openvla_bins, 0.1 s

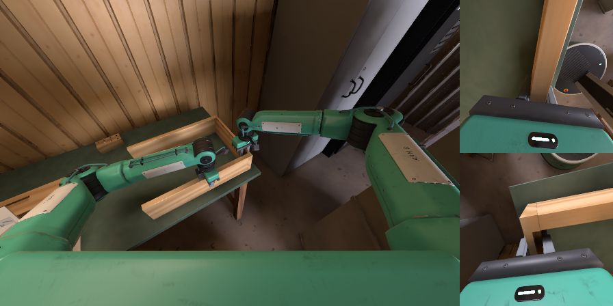R 66 6 764, -1 64 77, -86 39 -34, 22. L -88 126 683, -1 64 77, 52 66 -55, 22. Base. Head 0 50. Camera 1459, 0 -64 -77

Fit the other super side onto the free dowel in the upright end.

128 128 128 127 127 129 0 129 128 128 128 128 128 0 128 128 128 128 128
